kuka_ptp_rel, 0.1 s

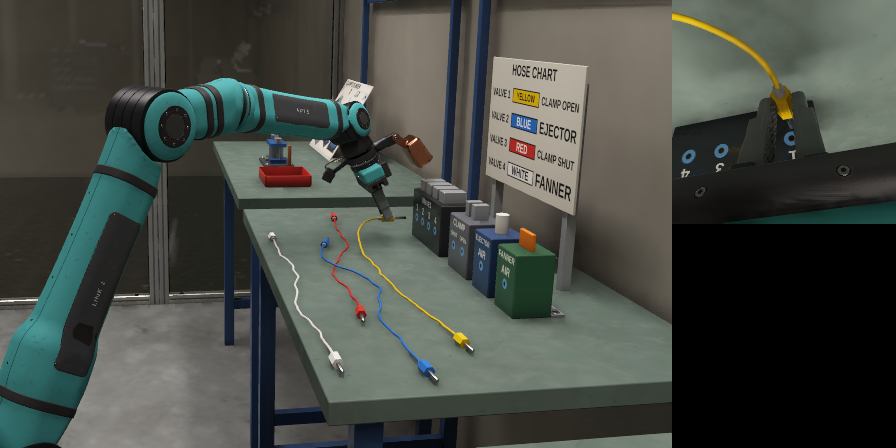R joints -60 24 74 -19 63 47, 572 756 59, 41 14 -90, -32 95 0, 16. Camera 681 -1098 463, -12 97 -23, 99 12 3

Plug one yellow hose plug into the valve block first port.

PTP_REL {A1 0.30, A2 0.38, A3 -0.52, A4 0.12, A5 0.04, A6 -0.37}
GRIP(0.2)
